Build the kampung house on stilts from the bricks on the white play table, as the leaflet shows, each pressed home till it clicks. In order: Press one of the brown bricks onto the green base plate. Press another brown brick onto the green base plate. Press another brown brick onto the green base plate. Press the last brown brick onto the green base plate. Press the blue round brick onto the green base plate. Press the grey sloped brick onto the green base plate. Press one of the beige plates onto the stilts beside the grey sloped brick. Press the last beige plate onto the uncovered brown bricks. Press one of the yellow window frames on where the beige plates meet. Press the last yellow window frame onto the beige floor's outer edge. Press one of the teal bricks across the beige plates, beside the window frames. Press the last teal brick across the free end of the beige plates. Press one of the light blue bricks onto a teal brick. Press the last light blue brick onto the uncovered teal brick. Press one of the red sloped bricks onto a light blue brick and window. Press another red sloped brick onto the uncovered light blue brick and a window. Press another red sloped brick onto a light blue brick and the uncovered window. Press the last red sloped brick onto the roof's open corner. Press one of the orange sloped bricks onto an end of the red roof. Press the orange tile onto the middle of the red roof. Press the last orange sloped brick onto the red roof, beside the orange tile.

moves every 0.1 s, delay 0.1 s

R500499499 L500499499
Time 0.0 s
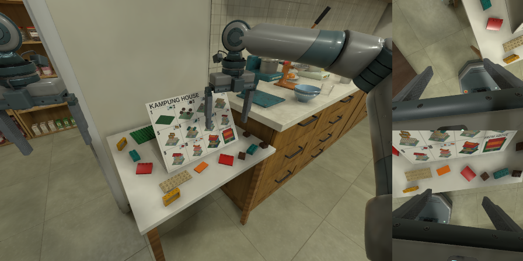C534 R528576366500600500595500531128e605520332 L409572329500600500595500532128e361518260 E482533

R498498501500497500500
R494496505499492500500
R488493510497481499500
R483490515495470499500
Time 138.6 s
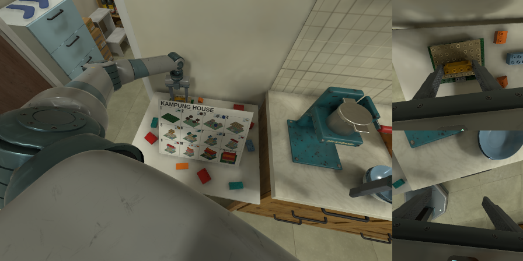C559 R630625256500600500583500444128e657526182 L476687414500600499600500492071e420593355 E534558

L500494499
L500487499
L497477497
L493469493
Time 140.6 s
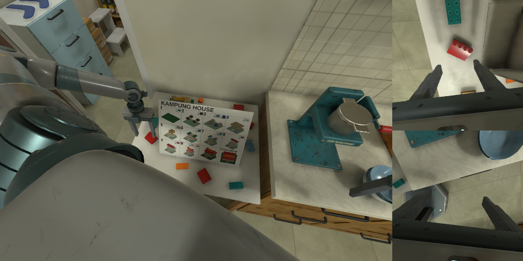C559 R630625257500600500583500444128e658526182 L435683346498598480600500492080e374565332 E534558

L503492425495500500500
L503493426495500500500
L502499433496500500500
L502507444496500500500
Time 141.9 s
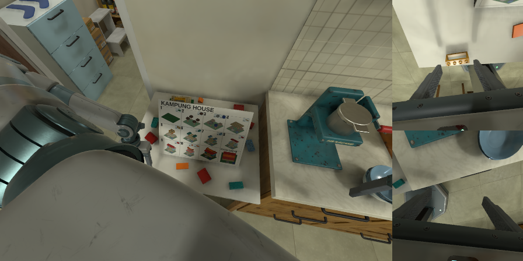C559 R631625257500600500583500444128e658526183 L437686304498596471600500492080e372569329 E534558

L500513501
L500518500500499500500
L499518500
L500514499e505509503
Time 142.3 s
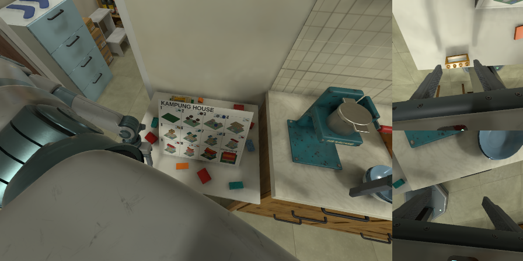C559 R631625257500600500583500444128e658526183 L437689304498596471600500492080e372571329 E534558

L499509499500500500500
L500504500
hold
hold
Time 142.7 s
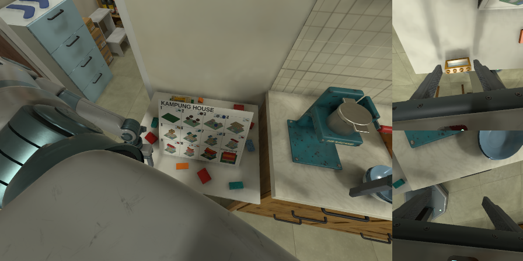C559 R631625257500600500583500444128e658526183 L436693304498596471600500493080e374574330 E534558

L500499499500500500460
L500499499500500500460
L500499499500500500460
L500499499500500500490
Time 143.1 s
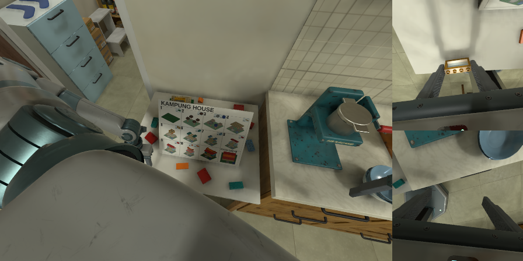C559 R631625257500600500583500444128e658526183 L437693304498596471600500493063e374574330 E534558

L500499499500500500490
L500499499500500500490
hold
hold
L499500500
hold
hold
L500499499
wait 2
L499491500500502500500
L499482504500505500500
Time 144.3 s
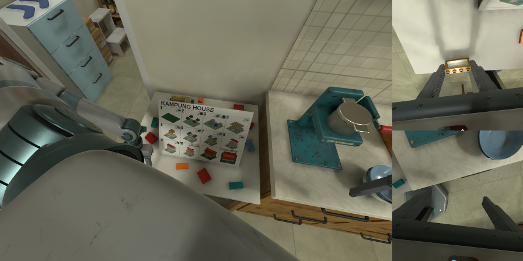C559 R631625257500600500583500444128e658526183 L437693304498596471600500493063e374574330 E534558

L496473521500513500500
L492470539500522500500
L489474558500532500500
L487480568500539500500
